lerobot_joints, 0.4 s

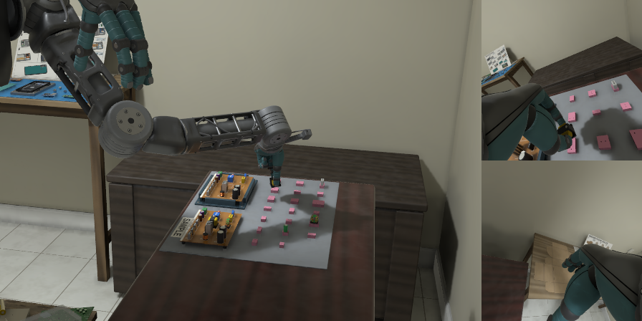R joints 98 24 -70 82 -118 93 -127, 632 -71 507, 0 0 -100, 100 0 0, 96, tips 15 -12 123, 21 106 124, 4 106 125, -13 107 122. L joints 41 1 73 74 -79 -71 81, 351 707 59, 1 16 -99, 74 -66 -10, 8, tips 15 -30 124, 15 -62 126, 7 -44 65, -10 -41 57. Torso joints 443. Base. Camera 1262 -611 682, -58 74 -34, 78 62 2
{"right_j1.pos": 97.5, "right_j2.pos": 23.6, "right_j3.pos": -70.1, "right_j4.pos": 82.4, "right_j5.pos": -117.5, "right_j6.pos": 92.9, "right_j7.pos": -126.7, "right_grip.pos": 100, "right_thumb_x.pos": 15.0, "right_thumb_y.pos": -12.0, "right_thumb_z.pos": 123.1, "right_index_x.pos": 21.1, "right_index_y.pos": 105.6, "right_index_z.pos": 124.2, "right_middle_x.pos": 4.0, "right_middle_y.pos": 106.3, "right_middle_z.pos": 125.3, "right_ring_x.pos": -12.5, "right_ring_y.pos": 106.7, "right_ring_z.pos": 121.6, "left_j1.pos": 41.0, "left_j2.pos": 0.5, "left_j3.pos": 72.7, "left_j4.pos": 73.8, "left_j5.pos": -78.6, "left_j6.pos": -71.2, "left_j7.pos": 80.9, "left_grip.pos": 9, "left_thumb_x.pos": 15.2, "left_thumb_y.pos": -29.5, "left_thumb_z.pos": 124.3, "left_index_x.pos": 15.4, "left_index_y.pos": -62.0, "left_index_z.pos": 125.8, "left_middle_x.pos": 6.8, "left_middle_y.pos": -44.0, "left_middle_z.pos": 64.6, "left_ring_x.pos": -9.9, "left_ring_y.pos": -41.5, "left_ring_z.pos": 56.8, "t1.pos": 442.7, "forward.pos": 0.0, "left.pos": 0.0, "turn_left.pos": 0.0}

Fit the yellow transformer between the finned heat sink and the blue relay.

{"right_j1.pos": 97.5, "right_j2.pos": 23.7, "right_j3.pos": -70.1, "right_j4.pos": 82.4, "right_j5.pos": -117.5, "right_j6.pos": 92.9, "right_j7.pos": -126.7, "right_grip.pos": 100, "right_thumb_x.pos": 14.9, "right_thumb_y.pos": -12.0, "right_thumb_z.pos": 123.1, "right_index_x.pos": 21.1, "right_index_y.pos": 105.6, "right_index_z.pos": 124.3, "right_middle_x.pos": 3.9, "right_middle_y.pos": 106.3, "right_middle_z.pos": 125.3, "right_ring_x.pos": -12.6, "right_ring_y.pos": 106.7, "right_ring_z.pos": 121.6, "left_j1.pos": 45.8, "left_j2.pos": 7.6, "left_j3.pos": 79.1, "left_j4.pos": 66.5, "left_j5.pos": -84.5, "left_j6.pos": -90.8, "left_j7.pos": 102.9, "left_grip.pos": 0, "left_thumb_x.pos": 16.1, "left_thumb_y.pos": -38.5, "left_thumb_z.pos": 122.3, "left_index_x.pos": 16.6, "left_index_y.pos": -53.1, "left_index_z.pos": 123.4, "left_middle_x.pos": 6.7, "left_middle_y.pos": -44.0, "left_middle_z.pos": 63.5, "left_ring_x.pos": -9.9, "left_ring_y.pos": -42.3, "left_ring_z.pos": 56.3, "t1.pos": 442.7, "forward.pos": 0.1, "left.pos": -0.1, "turn_left.pos": 0.0}
